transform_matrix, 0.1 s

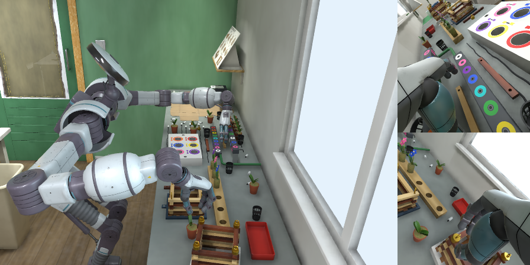R 564 -614 219, 1 0 -100, 90 43 1, 30, tips 21 33 153, 34 83 154, 9 83 154. L 772 348 45, 0 0 -100, 8 100 0, 119, tips 21 39 134, 29 -155 135, 6 -155 136. Base. Camera 507 -1596 976, 5 91 -42, 100 -4 3
right matrix: -0.431 0.902 0.007 0.564 0.902 0.431 0.003 -0.614 0.000 0.007 -1.000 0.219; gripper: 0.030; thumb: 0.021 0.033 0.153; index: 0.034 0.083 0.154; middle: 0.009 0.083 0.154
left matrix: -0.997 0.083 0.002 0.772 0.083 0.997 -0.001 0.348 -0.002 -0.001 -1.000 0.045; gripper: 0.119; thumb: 0.021 0.039 0.134; index: 0.029 -0.155 0.135; middle: 0.006 -0.155 0.136
base: 0.000 0.000 0.000

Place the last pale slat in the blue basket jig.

right matrix: -0.431 0.902 0.006 0.564 0.902 0.431 0.003 -0.614 0.000 0.007 -1.000 0.219; thumb: 0.022 0.033 0.153
left matrix: -0.997 0.083 0.002 0.772 0.083 0.997 -0.001 0.348 -0.002 -0.001 -1.000 0.043; index: 0.030 -0.154 0.135
